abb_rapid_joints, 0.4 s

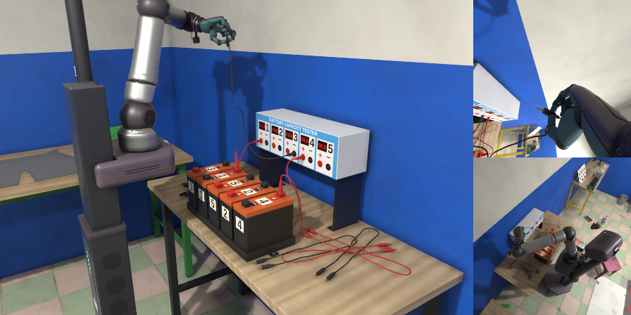R joints -25 18 28 78 97 -105 -128, 490 137 1458, 3 -80 -59, 89 -25 39, 0, tips 17 35 106, 19 54 108, 6 45 63, -10 43 56, -22 42 50. Torso joints 829. Base. Camera -305 -1214 1502, 49 81 -32, 85 -52 -2
MoveAbsJ [-24.9,18.4,27.6,78.2,97.4,-105.1,-127.8], vmax, fine, tool0;
g_MoveTo 0.0;
Set_thumb [17.1,35.3,105.7];
Set_index [18.9,54.4,108.3];
Set_middle [6.1,44.7,63.1];
Set_ring [-10.4,43.3,55.7];
Set_little [-22.0,41.5,50.5];
Set_torso [828.8];
Set_base [0.0,0.0,0.0];

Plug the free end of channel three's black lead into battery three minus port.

MoveAbsJ [-22.4,19.4,27.0,100.5,101.4,-103.6,-124.7], vmax, fine, tool0;
Set_thumb [20.4,57.1,91.1];
Set_index [24.7,30.4,87.4];
Set_ring [-10.6,43.6,55.5];
Set_little [-21.6,41.5,50.5];
Set_base [-0.1,0.0,0.0];
